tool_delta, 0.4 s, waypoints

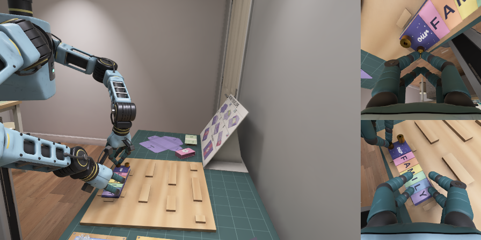R -193 435 654, 30 69 66, 89 5 -46, 29, tips 19 -22 131, 19 23 131, -19 23 131, -19 -22 131. L -228 420 805, -21 95 22, -72 0 -70, 0, tips 18 7 131, 19 -9 131, -19 -5 131, -19 5 131. Base. Camera 481, 2 29 96, 100 -7 0

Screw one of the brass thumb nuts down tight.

R496502504500500501501i500500500m500505501r500496501 L505490503522500573499t500477486i500534478m500531478r500469478 B500500500
